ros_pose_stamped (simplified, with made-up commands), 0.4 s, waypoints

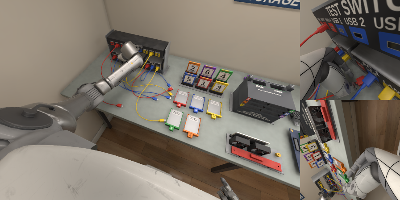R 230 -224 89, 62 71 32, 49 -4 -87, 9, tips 16 33 135, 16 68 135, 7 47 80, -11 44 71. L 739 452 30, 17 -6 -98, -33 -94 0, 5, tips 16 -35 134, 18 -66 136, 7 -47 80, -10 -43 71. Base. Head 22 55. Camera 119 28 636, 53 22 -82, 38 -93 0
right_pose: {position: {x: 0.2298, y: -0.2238, z: 0.0893}, orientation: {x: -0.578, y: 0.092, z: -0.431, w: 0.687}}
right_gripper: {position: 0.0086}
right_thumb: {thumb_x: 0.0156, thumb_y: 0.0326, thumb_z: 0.1345}
right_index: {index_x: 0.0164, index_y: 0.0682, index_z: 0.1353}
right_middle: {middle_x: 0.0072, middle_y: 0.0467, middle_z: 0.0801}
right_ring: {ring_x: -0.0107, ring_y: 0.0438, ring_z: 0.0709}
left_pose: {position: {x: 0.7394, y: 0.4518, z: 0.0301}, orientation: {x: 0.981, y: -0.169, z: 0.090, w: 0.016}}
left_gripper: {position: 0.0048}
left_thumb: {thumb_x: 0.0161, thumb_y: -0.0353, thumb_z: 0.1339}
left_index: {index_x: 0.0177, index_y: -0.0658, index_z: 0.1359}
left_middle: {middle_x: 0.0068, middle_y: -0.0469, middle_z: 0.0801}
left_ring: {ring_x: -0.0104, ring_y: -0.0433, ring_z: 0.0712}
base: {forward: 0.0000, left: 0.0000, turn_left: 0.000}
head: {pan: 0.385, tilt: 0.959}

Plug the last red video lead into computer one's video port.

right_pose: {position: {x: 0.2299, y: -0.2240, z: 0.0893}, orientation: {x: -0.578, y: 0.091, z: -0.431, w: 0.687}}
right_thumb: {thumb_x: 0.0154, thumb_y: 0.0324, thumb_z: 0.1339}
right_index: {index_x: 0.0164, index_y: 0.0680, index_z: 0.1353}
right_middle: {middle_x: 0.0071, middle_y: 0.0468, middle_z: 0.0802}
right_ring: {ring_x: -0.0107, ring_y: 0.0439, ring_z: 0.0706}
left_pose: {position: {x: 0.7498, y: 0.4463, z: 0.0212}, orientation: {x: 0.980, y: -0.175, z: 0.093, w: 0.018}}
left_gripper: {position: 0.0136}
left_thumb: {thumb_x: 0.0148, thumb_y: -0.0291, thumb_z: 0.1340}
left_index: {index_x: 0.0163, index_y: -0.0711, index_z: 0.1357}
left_middle: {middle_x: 0.0068, middle_y: -0.0469, middle_z: 0.0802}
left_ring: {ring_x: -0.0103, ring_y: -0.0435, ring_z: 0.0711}
base: {forward: -0.0001, left: 0.0000, turn_left: 0.000}
